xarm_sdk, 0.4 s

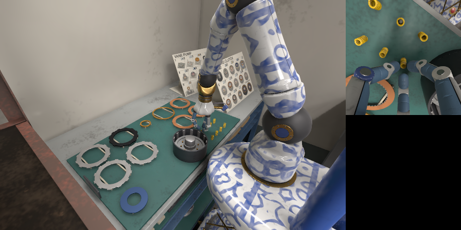R 373 -114 57, 0 0 -100, -4 100 0, 15, tips 0 -15 147, 14 8 147, -13 8 147. Base. Camera 40 482 562, 55 -63 -54, -76 -65 -1
arm.set_servo_cartesian([372.8, -113.7, 57.3, 180.0, 0.2, -177.8])
arm.set_gripper_position(89)
arm.move_thumb(0.0, -15.2, 146.9)
arm.move_index(13.8, 7.8, 146.5)
arm.move_middle(-13.1, 7.9, 146.8)
base.move(0.0, 0.0, 0.0)

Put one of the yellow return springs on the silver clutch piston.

arm.set_servo_cartesian([373.0, -113.1, 40.7, 180.0, 0.3, -177.8])
arm.set_gripper_position(91)
arm.move_thumb(0.0, -15.1, 146.8)
arm.move_index(13.8, 7.7, 146.5)
arm.move_middle(-13.4, 8.2, 147.0)
base.move(-0.1, 0.0, 0.0)
